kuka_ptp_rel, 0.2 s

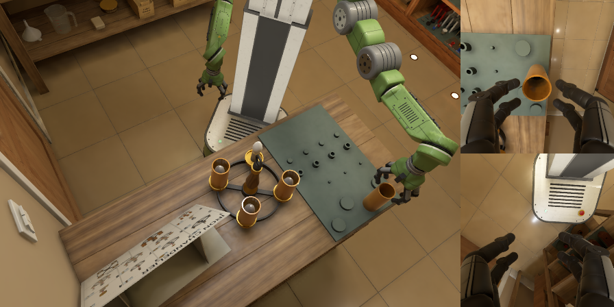R joints -9 -30 -11 105 159 75 73, 172 -184 702, 0 0 -100, -8 100 -1, 70, tips 18 -43 147, 18 43 147, -18 43 147, -18 -43 147. L joints 35 37 35 25 139 121 -27, 555 533 1018, 0 0 -100, 65 76 0, 56, tips 19 36 146, 18 -36 146, -18 -36 146, -18 36 146. Torso joints 830. Base. Camera 1162 105 2029, -48 -8 -88, -30 95 8

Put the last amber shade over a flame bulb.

R: PTP_REL {A1 -0.06, A2 0.00, A3 0.00, A4 0.01, A5 -0.01, A6 0.02, A7 0.06}
R: GRIP(70.1)
L: PTP_REL {A1 -0.02, A2 1.06, A3 -4.46, A4 0.03, A5 2.70, A6 -4.93, A7 -0.81}
L: GRIP(56.8)
